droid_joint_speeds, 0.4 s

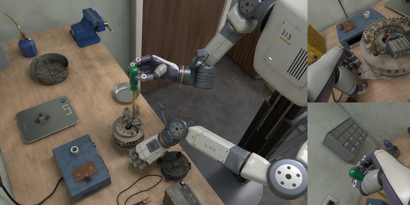R joints 16 16 -33 127 -59 -84 136, 552 -218 359, 100 2 -3, 3 -100 9, 19, tips 16 33 123, 21 67 125, 4 67 124, -13 65 123, -28 64 109. L joints 61 7 -91 78 26 -58 91, 578 -115 52, 0 -28 -96, -100 1 0, 44, tips 15 -17 124, 21 -76 125, 4 -76 125, -12 -76 122, -28 -79 109. Torso joints 846. Base. Camera 833 280 914, -38 -52 -77, -85 53 6

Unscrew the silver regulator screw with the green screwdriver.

[-0.23, 0.68, 0.32, 0.26, 0.95, 0.74, 0.20, 0.95, 0.000, 0.000, 0.000, 0.000, 0.000, 0.000, 0.000, 0.000, 0.000, 0.000, 0.000, 0.000, 0.000, 0.000, 0.000, 0.00, 0.00, 0.00, 0.00, 0.00, 0.00, 0.00, 0.54, 0.000, 0.000, 0.000, 0.000, 0.000, 0.000, 0.000, 0.000, 0.000, 0.000, 0.000, 0.000, 0.000, 0.000, 0.000, -0.001, 0.000, 0.000, 0.000]
